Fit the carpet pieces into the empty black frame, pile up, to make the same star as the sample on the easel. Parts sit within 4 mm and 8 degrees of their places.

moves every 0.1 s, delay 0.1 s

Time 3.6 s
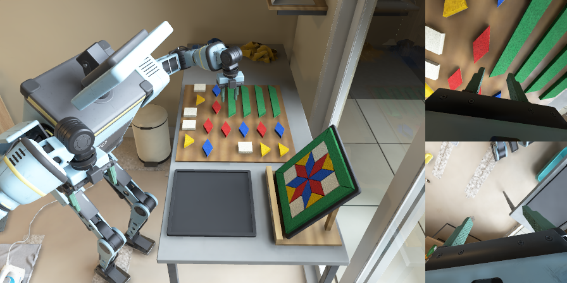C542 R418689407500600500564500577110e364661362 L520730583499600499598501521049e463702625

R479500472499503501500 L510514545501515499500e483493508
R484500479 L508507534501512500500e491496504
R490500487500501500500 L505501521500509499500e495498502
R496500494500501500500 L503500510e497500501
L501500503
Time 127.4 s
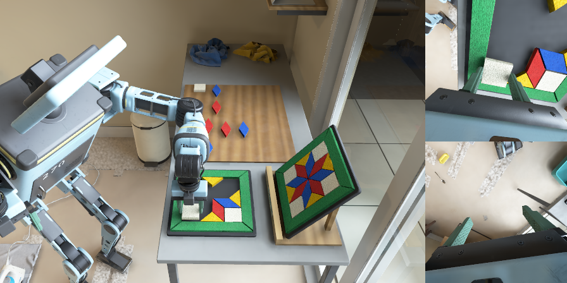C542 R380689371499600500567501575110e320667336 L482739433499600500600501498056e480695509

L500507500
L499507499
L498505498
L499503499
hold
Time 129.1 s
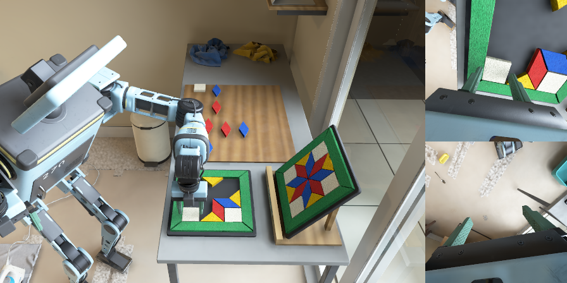C542 R380689371499600500567501575110e320667336 L481739433500600499600500498058e480695510

L498494528
L497498541
L497500550e502499548
L497501552e499498550
L497501551e496498550
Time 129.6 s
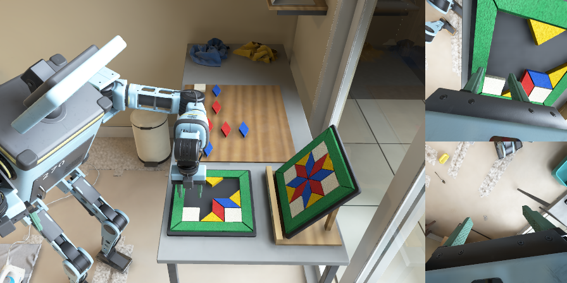C542 R380689371499600500567501575110e320667336 L481736450500600499600500498054e481694526

L497500551
L497499551
L497500552
L497500552
L497500551
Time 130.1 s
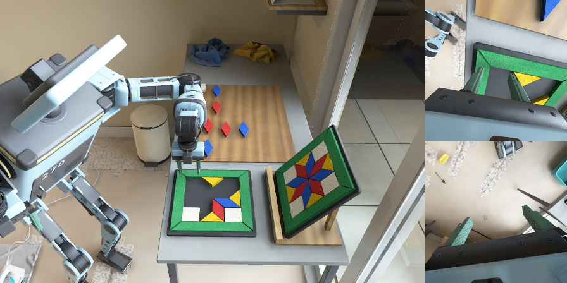C542 R380689371499600500567501575110e320667336 L479736478501600499600499498054e476693554

L497500551
L498500551
L498500551
L497500551
L497501550
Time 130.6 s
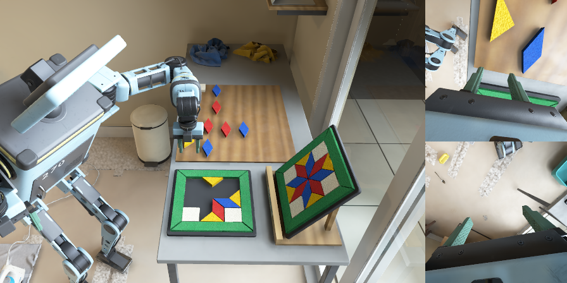C542 R380689371499600500567501575110e320667336 L478736505501600500600499498054e461689581

L498503547
L498505535
L499505522
L500504510
hold
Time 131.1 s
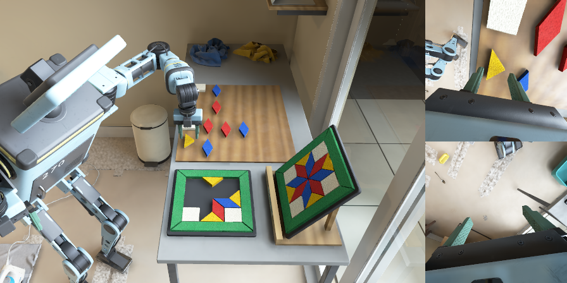C542 R380689371499600500567501574110e320667336 L477738526500600500600500498054e443681596

hold
hold
L500505499
L500510499
L500511500
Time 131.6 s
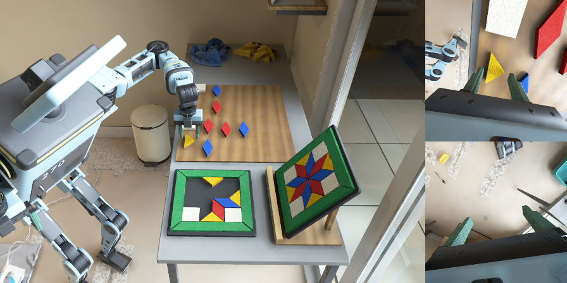C542 R380689371499600500567501575110e320667336 L477740527500600500600500498054e443681596

L500509500
L499505500
hold
L500500500
hold
L501500500500500499494
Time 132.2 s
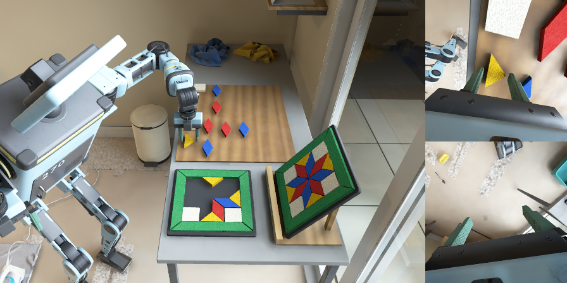C542 R380689371499600500567501575110e320667336 L476743527500600500600500498054e443682596

hold
L500500500500500500494
hold
L500500500500500500494
hold
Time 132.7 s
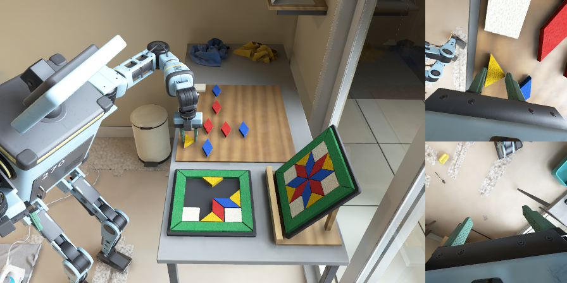C542 R380689371499600500567501575110e320667336 L477743527501600500600499498042e443682596

L500500500500500500494
hold
L500500500500500500494
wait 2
L500491499
L500483497
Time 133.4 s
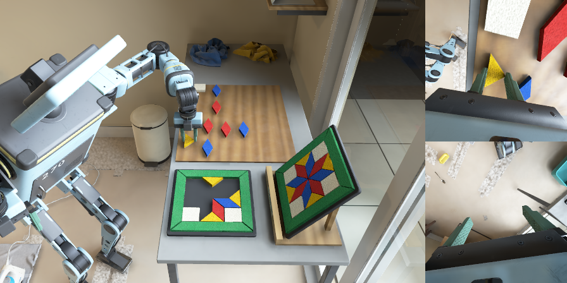C542 R380689371499600500567501575110e320667336 L477742527501600500600499498039e443682596

L500482493
L501487487
L501494474
L502498461
L502500455e539514464
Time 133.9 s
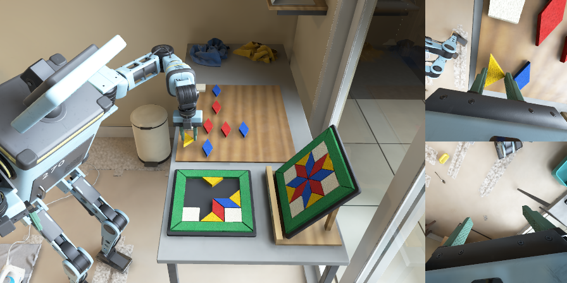C542 R380689371499600500567501575110e320667336 L477736518501600500600499498039e448684593

L502500453e537511462
L503500453500500500500
L502501453
L502501453
L502500452
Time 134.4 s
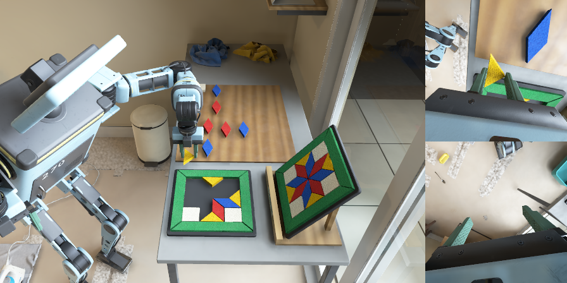C542 R380689371499600500567501575110e320667336 L478736493501600500600499498039e468691571

L503500452
L503500453e517503455
L502500453e514502454
L502501453e511502454
L502502454e508502455
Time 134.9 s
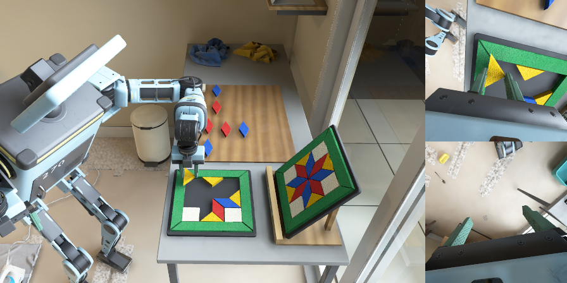C542 R380689371499600500567501575110e320667336 L479736467500600500600500498039e479694546

L502504458
L502506469
L502506481
L500504491
hold
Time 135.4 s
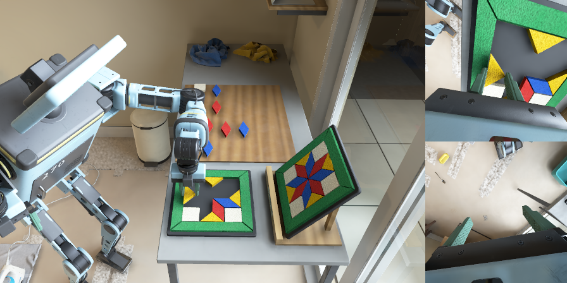C542 R380689371499600500567501575110e320667336 L480738450500600500600500498039e481696527

hold
hold
L501502501
L501504501
L501506501
L500507500
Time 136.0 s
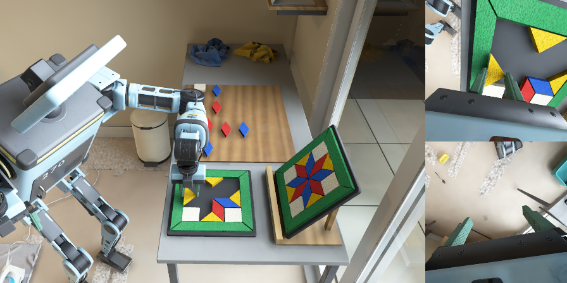C542 R380689371499600500567501575110e320667336 L480739450500600500600500498039e481696527

L499507500
L498506500
hold
L500501500
L500500500
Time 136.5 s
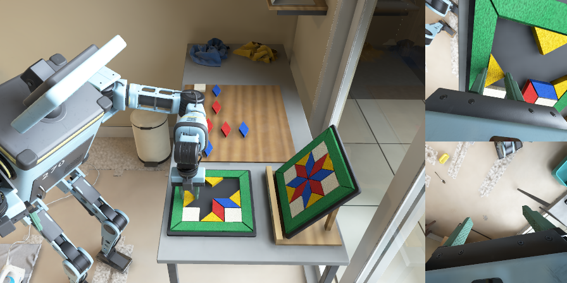C542 R380689371499600500567501574110e320667336 L480742450500600500600500498039e481698527

hold
L500500500500500499510
L500500500500500499508
hold
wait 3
L500492501500500500524
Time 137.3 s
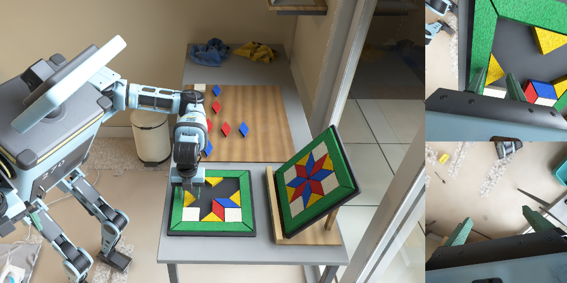C542 R380689371499600500567501575110e320667336 L480742450501600500600499498047e481698527

L500485502
L500484506
L499489513
L498494528
L498498541500500501500
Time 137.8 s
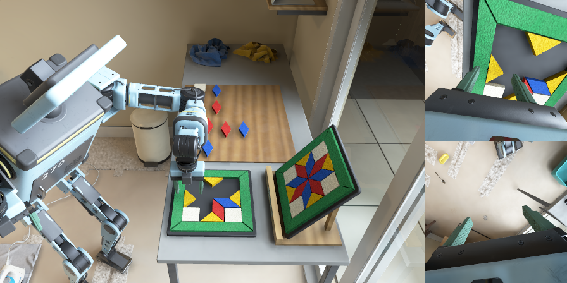C542 R380689371499600500567501575110e320667336 L480737453501600500600499498071e481695530

L497500548e493496548
L497500549
L497500550
L498500550
L498500550
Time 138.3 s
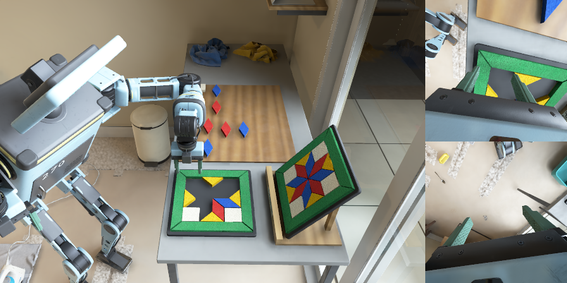C542 R380689371499600500567501575110e320667336 L478736478501600500600499498071e476694555

L497500550
L497499550
L498500550
L498500550
L498500550
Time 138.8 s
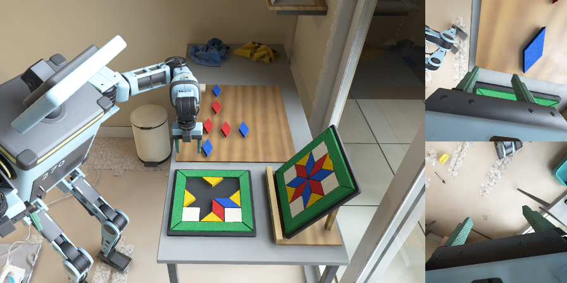C542 R380689371499600500567501575110e320667336 L477736505501600500600499498071e461689580

L498500550
L497500550
L497499550
L498500550e454485524
L498502549
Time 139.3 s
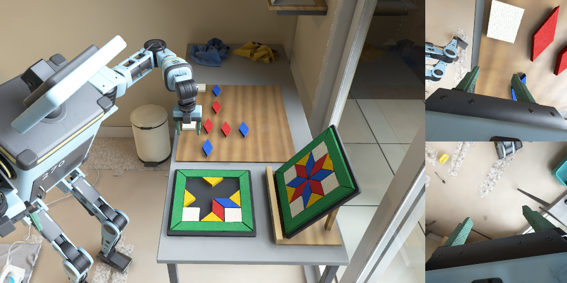C542 R380689371499600500567501575110e320667336 L476736532501600500600499497071e438679599

L498503546
L498505535501499500500
L499505521
L500503509
L500501503
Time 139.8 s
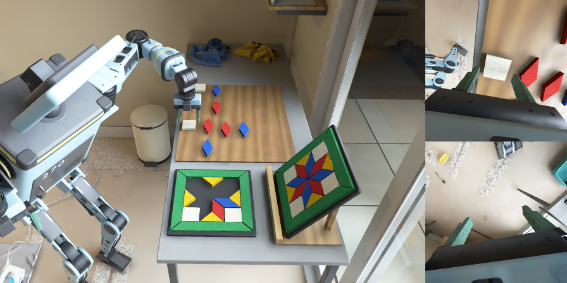C542 R380689371499600500567501574110e320667336 L475738552501600501600499498071e420673606

hold
hold
L500506499
L500511498
L500511499
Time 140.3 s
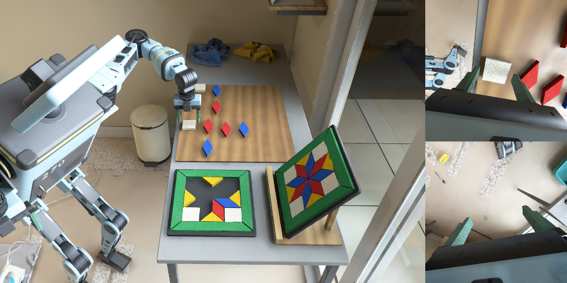C542 R380689371499600500567501575110e320667336 L475740553501600501600499498071e420673606

L500509500
L500505500
hold
L500500500
hold
L500500500500501500494
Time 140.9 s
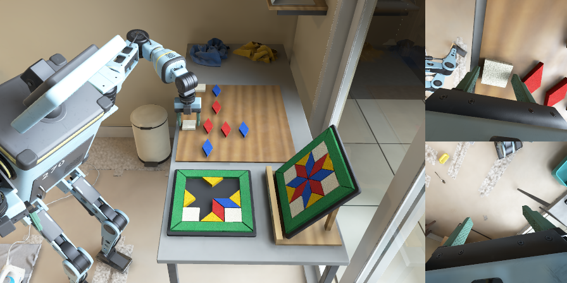C542 R380689371499600500567501575110e320667336 L475743553501600501600499498071e421673606

hold
L500500500500500500494
hold
L500500500500500500494
hold
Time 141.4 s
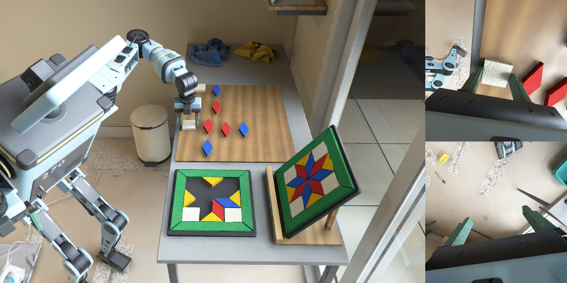C542 R380689371499600500567501575110e320667336 L475743553501600501600499498057e421673606

L500500500500500500494
hold
L500500500500500500494
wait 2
L500491499
L500483497
L501482492
L502487485e511508498
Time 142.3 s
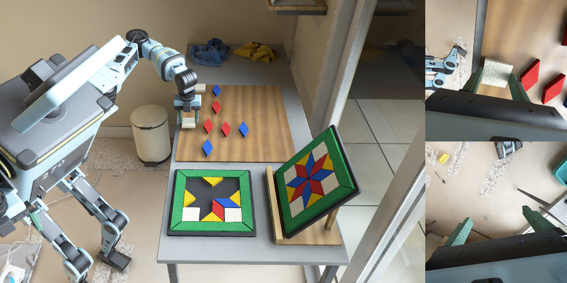C542 R380689371499600500567501575110e320667336 L475738552501600501600499498056e420673606

L503493471
L504498458
L505500450
L505500447
L504501447
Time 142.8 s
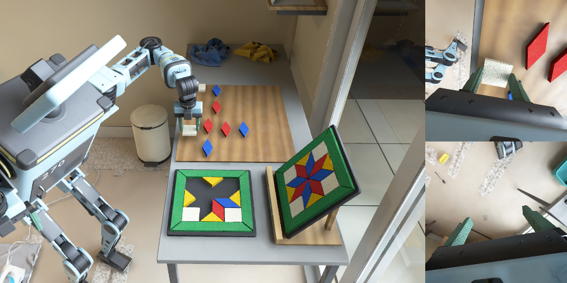C542 R380689371499600500567501574110e320667336 L477735532501600501600499498056e436679600

L504501447
L505500447
L505500447
L505500448e538513454
L505500448e534509452
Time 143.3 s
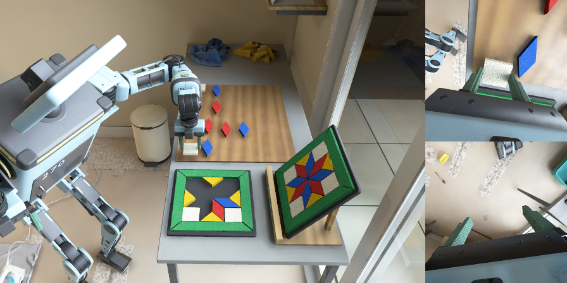C542 R380689371499600500567501575110e320667336 L479736504501600501600499498056e461689581

L505500448
L505501448
L505502449
L504504452
L503506465
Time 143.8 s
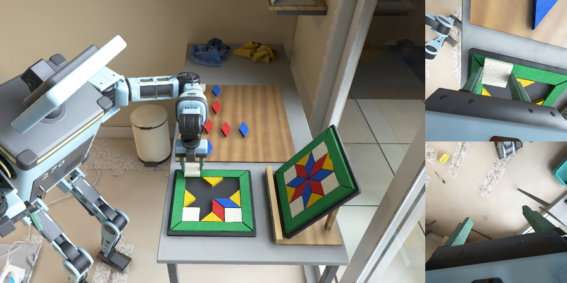C542 R380689371499600500567501575110e320667336 L482736476500600501600500498056e476694554

L502507479
L501505491
hold
L500500500
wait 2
L500502501
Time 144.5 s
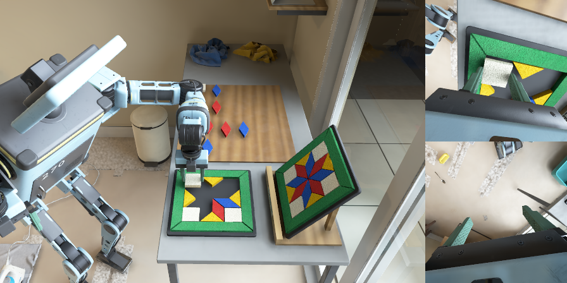C542 R380689371499600500567501575110e320667336 L483738468501600500600499498056e479696544

L500504501
L501506501
L501506501
L500506501
L498506501
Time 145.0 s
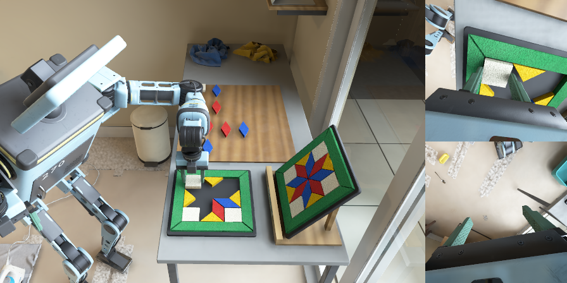C542 R380689371499600500567501575110e320667336 L483741468501600500600499498056e479697544

L499504500
hold
L500500500
hold
L500500500500500500510
L500500500500500500508
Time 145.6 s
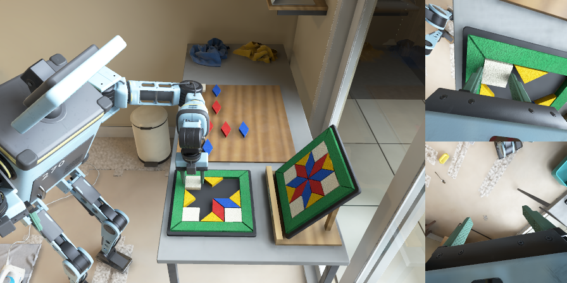C542 R380689371499600500567501574110e320667336 L482742468501600500600499498056e478698545

hold
hold
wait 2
L500492501500500500507
L500485503
L500484507e500489506
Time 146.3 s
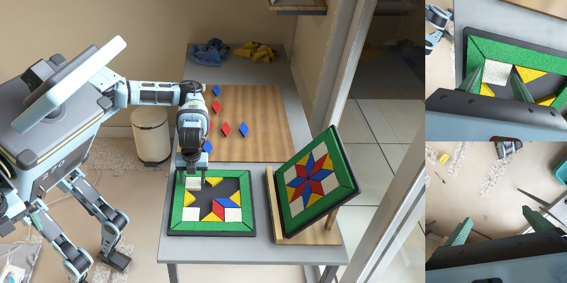C542 R380689371499600500567501575110e320667336 L482741468501600500600499498071e479698545

L500489513
L501494527
L501498541
L501500549
L501500551
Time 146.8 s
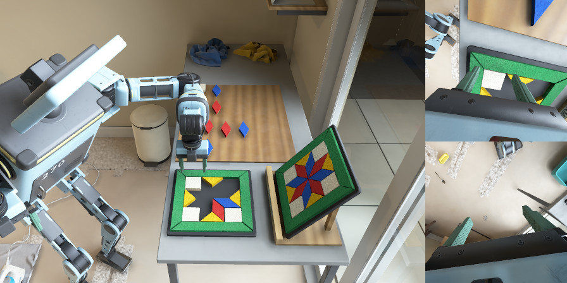C542 R380689371499600500567501575110e320667336 L483736480501600500600499498071e476694556

L501500550
L500500550500500501500
L501500551
L501500551
L501500551
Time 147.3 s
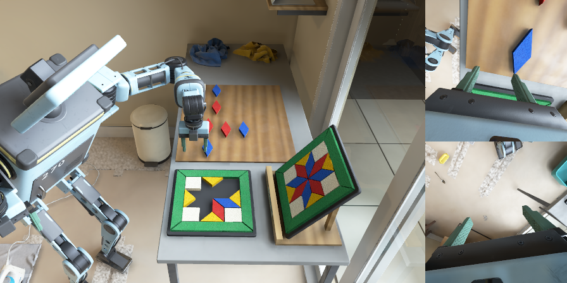C542 R380689371499600500567501575110e320667336 L483736507501600500600499498071e461689581

L501499551500500500500
L501499551
L501500551
L502500551e462487521
L501500551
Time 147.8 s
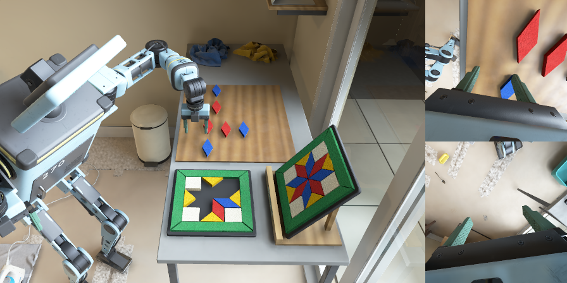C542 R380689371499600500567501575110e320667336 L484736535500600500600500498071e440679598

L501500551
L501501551
L501500551
L501500551e472492507
L501500551500500499500e476496505
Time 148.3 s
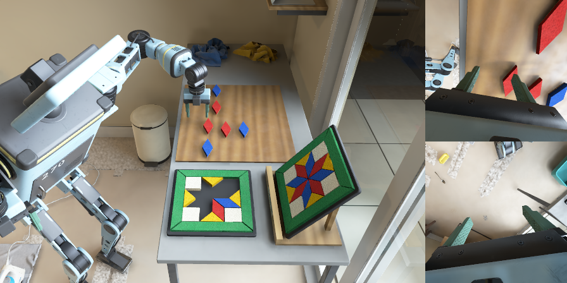C542 R380689371499600500567501575110e320667336 L484736562500600500600500498071e421673605

L501500551e479497504
L500500551e482497503
L500500551e486498502
L501500551e490498501
L501500551501500500500e493501501
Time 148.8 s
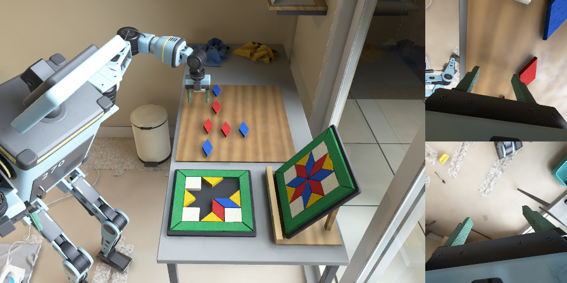C542 R380689371499600500567501575110e320667336 L485736589500600499600500497071e410671608

L500500551
L500500551
L501501550
L501503546
L501504534
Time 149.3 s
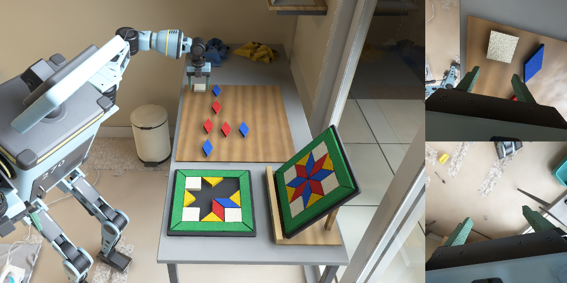C542 R380689371499600500567501575110e320667336 L486736617500600499600500497071e409672608

L501504521
L500503509501500500500
hold
L500500500
hold
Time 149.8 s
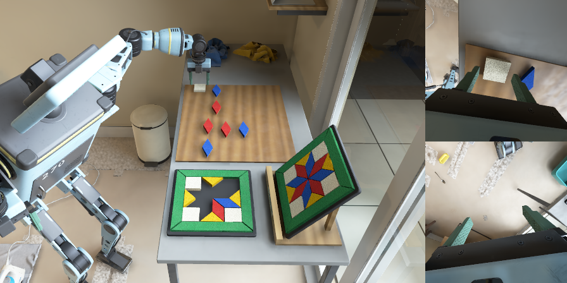C542 R380689371499600500567501574110e320667336 L486738627500600500600500497071e412673608

hold
L500506499
L500511498
L501512498
L501509499
L500505500
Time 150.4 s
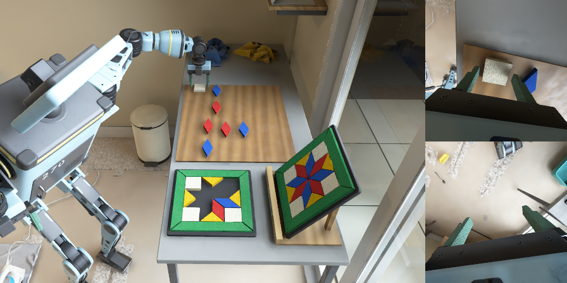C542 R380689371499600500567501575110e320667336 L486741627500600500600500497071e412673608

hold
hold
hold
L500500500500500500494
hold
L500500500500500500494
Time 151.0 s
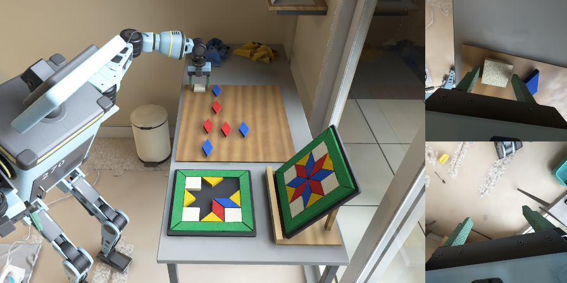C542 R380689371499600500567501575110e320667336 L486743627500600500600500497070e412674608

L500500500500500500494
hold
L500500500500500500494
hold
L500500500500500500494
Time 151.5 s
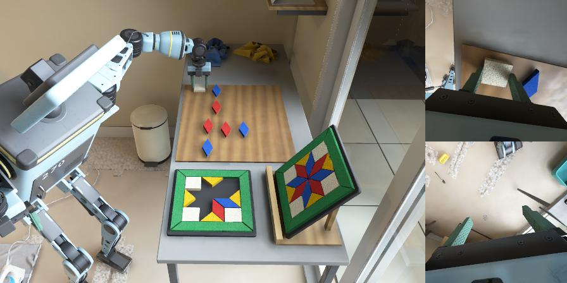C542 R380689371499600500567501575110e320667336 L486743627500600500600500497056e412674608

hold
L500500500500500500494
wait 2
L500491499
L501483497
L501483493
L503487486
L506493472e499500500
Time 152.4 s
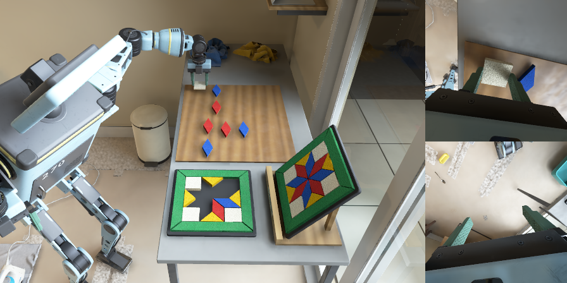C542 R380689371499600500567501574110e320667336 L486737625500600500600500497056e411672607

L509498459e502502500
L510500451499500500500
L511500449
L511500448
L510500448
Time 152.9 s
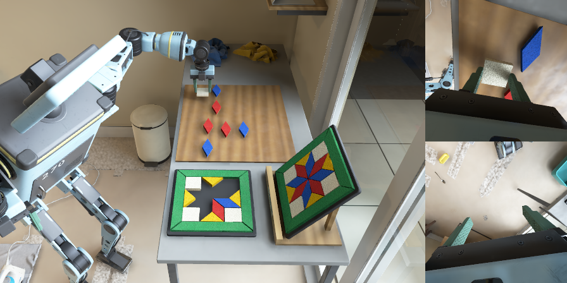C542 R380689371499600500567501575110e320667336 L490735604500600500600500498056e413672607

L510500449
L511500449
L511500448e524509494
L511500448e528513492
L511500449
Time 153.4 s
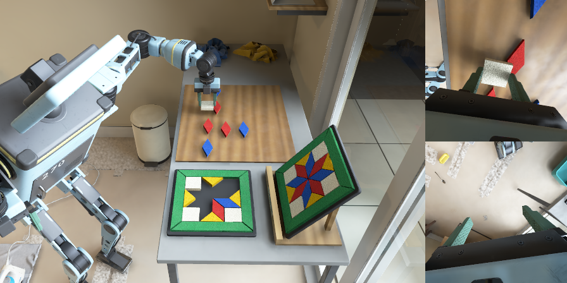C542 R380689371499600500567501575110e320667336 L496735576500600500600500498056e424674605

L510500449500500501500
L510501448
L510500448
L510500449
L510500449
